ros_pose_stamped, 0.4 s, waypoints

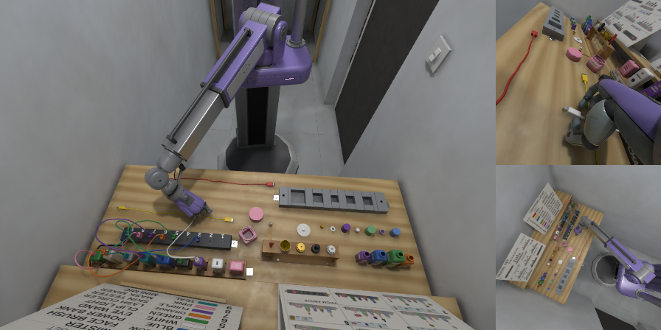R 629 -303 6, -12 9 -99, 62 79 0, 9, tips 17 28 104, 18 67 105, 6 36 87, -9 32 78, -18 32 70. Base. Camera 1028 -141 891, -55 4 -83, 9 100 -2
pose: {position: {x: 0.6285, y: -0.3027, z: 0.0060}, orientation: {x: -0.326, y: -0.942, z: -0.024, w: 0.073}}
gripper: {position: 0.0093}
thumb: {thumb_x: 0.0174, thumb_y: 0.0276, thumb_z: 0.1041}
index: {index_x: 0.0178, index_y: 0.0675, index_z: 0.1054}
middle: {middle_x: 0.0064, middle_y: 0.0362, middle_z: 0.0866}
ring: {ring_x: -0.0087, ring_y: 0.0317, ring_z: 0.0782}
little: {little_x: -0.0183, little_y: 0.0321, little_z: 0.0702}
base: {forward: 0.0000, left: 0.0000, turn_left: 0.000}

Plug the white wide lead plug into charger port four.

pose: {position: {x: 0.6280, y: -0.3035, z: -0.0048}, orientation: {x: -0.327, y: -0.942, z: -0.024, w: 0.072}}
gripper: {position: 0.0097}
thumb: {thumb_x: 0.0173, thumb_y: 0.0282, thumb_z: 0.1040}
index: {index_x: 0.0175, index_y: 0.0677, index_z: 0.1051}
middle: {middle_x: 0.0063, middle_y: 0.0362, middle_z: 0.0869}
ring: {ring_x: -0.0091, ring_y: 0.0313, ring_z: 0.0773}
little: {little_x: -0.0179, little_y: 0.0324, little_z: 0.0698}
